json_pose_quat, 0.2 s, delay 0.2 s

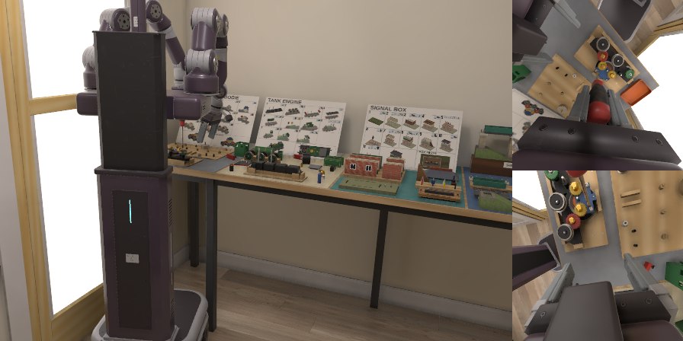R 367 -145 113, 9 29 -95, 96 -30 0, 94. L 408 -27 205, 0 1 -100, -28 96 1, 30. Base. Camera -1618 -545 507, 96 8 -26, 9 -100 3
{"right": {"position": [0.367, -0.145, 0.113], "rotation": [0.092, -0.796, -0.586, -0.122], "gripper": 0.094}, "left": {"position": [0.408, -0.027, 0.205], "rotation": [0.001, 0.143, -0.990, -0.004], "gripper": 0.030}, "base": [0.000, 0.000, 0.000]}

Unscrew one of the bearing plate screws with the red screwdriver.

{"left": {"position": [0.410, -0.030, 0.205], "rotation": [0.004, -0.324, -0.946, -0.003], "gripper": 0.021}}
